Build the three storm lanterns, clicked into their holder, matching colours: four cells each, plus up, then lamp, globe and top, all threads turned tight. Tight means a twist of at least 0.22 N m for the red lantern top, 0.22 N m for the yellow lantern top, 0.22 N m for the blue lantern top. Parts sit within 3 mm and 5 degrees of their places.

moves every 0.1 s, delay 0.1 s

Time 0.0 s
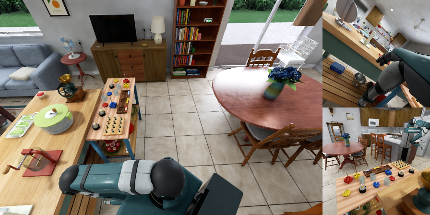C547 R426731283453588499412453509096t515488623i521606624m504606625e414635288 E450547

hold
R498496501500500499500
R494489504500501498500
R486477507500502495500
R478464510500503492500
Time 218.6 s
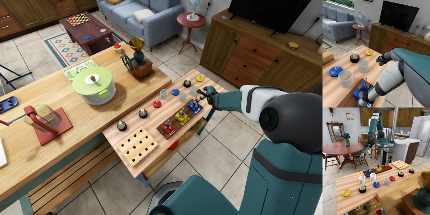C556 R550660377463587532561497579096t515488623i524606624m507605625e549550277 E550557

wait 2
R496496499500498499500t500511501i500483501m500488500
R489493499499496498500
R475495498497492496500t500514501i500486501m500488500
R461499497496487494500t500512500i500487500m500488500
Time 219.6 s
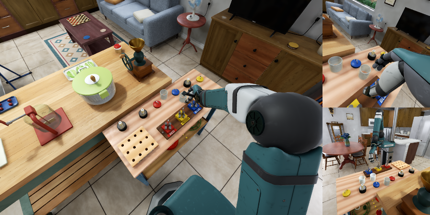C556 R529661374468593517537496593054t515511624i524578625m506583625e541550277 E550557

R439513494498479491500t500508500i500495500m500495500
R439513494499479491500t500503500m500496500
R439514494500479491500t500499500i500499500m500499500
R439514494501479491500t500503499i500498499m500496499
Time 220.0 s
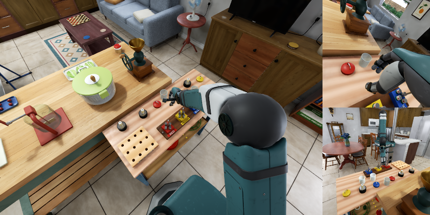C556 R504666371479598505505496600036t515521624i524572625m506573625e531554280 E550557

R439514493501479492500t501500500i500499500m500499500
R440513492502479492500t500504500i500498500m500499500
R444512493503481493500t501507499i500497500m500497500
R450511493503483494500t500501500i500501500m500501500
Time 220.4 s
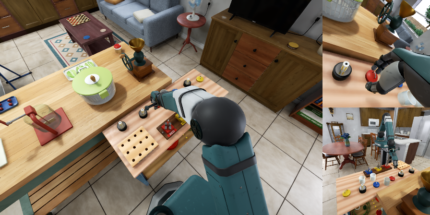C556 R479673368491600502472496596034t515522624i524570625m506571625e519560282 E550557

R463508495502488496500t500498500
R477505496501493498500
R489502498501497499500
hold
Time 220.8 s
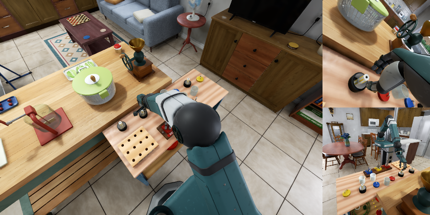C556 R463677367498600503454496589033t515523624i524571625m506571625e511566283 E550557

hold
R500500499500500500500
hold
R500504499
R500509499
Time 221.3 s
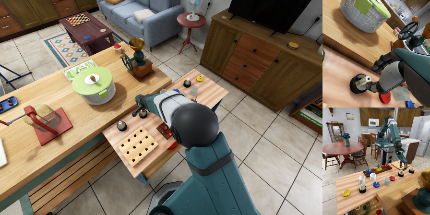C556 R462677366498600504453496588034t515523624i524571625m506572625e510566283 E550557

R500515500
R501519500
R501517500
R500512500
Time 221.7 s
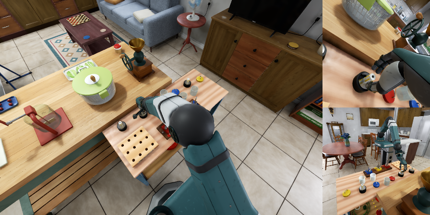C556 R462683366498600504453496588034t515523624i524571625m506572625e509570285 E550557

R500506500
hold
hold
hold
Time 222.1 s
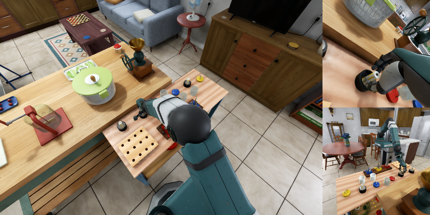C556 R462686366498600504453496588034t515523624i524571625m506572625e509572286 E550557

Rt500504500i500496500m500495500
hold
Rt500504500i500496500m500495500
Rt500503500i500496500m500495500
Rt500503500i500496500m500495500
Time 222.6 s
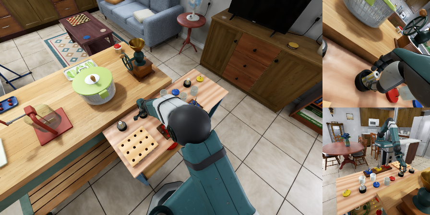C556 R462686366498600504453496588026t515526624i524567625m506567625e509572286 E550557

Rt500503500i500495500m500495500
Rt500503500i500495500m500495500
Rt500504500i500495500m500495500
Ri500495500m500495500
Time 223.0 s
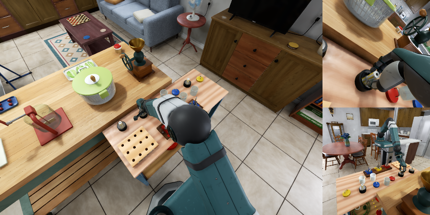C556 R462686366498600504453496588017t516530624i524562625m506561625e509572286 E550557

Rt499498500i500495500m500495500
Rt499500500i500498500m500499500
Rt500506499i499499499m500499499
Rt501513497i499498499m500498498
